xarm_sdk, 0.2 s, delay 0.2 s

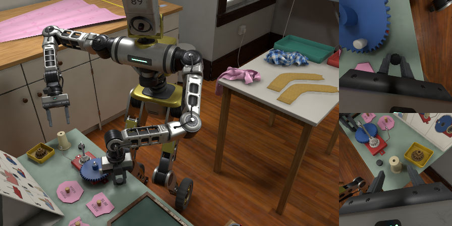R 384 -272 101, 53 43 -73, 63 -77 0, 62. L 509 98 17, 0 0 -100, -58 82 0, 27. Base. Camera 1176 589 931, -74 -31 -59, -39 92 0
right.set_servo_cartesian([383.9, -272.4, 101.2, 179.8, -42.7, 39.5])
right.set_gripper_position(478)
left.set_servo_cartesian([509.4, 97.7, 16.7, 179.9, -0.1, -144.9])
left.set_gripper_position(208)
base.move(0.0, 0.0, 0.0)

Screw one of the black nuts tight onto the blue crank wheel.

left.set_servo_cartesian([509.9, 97.5, 23.3, 179.9, -0.1, -144.9])
left.set_gripper_position(132)
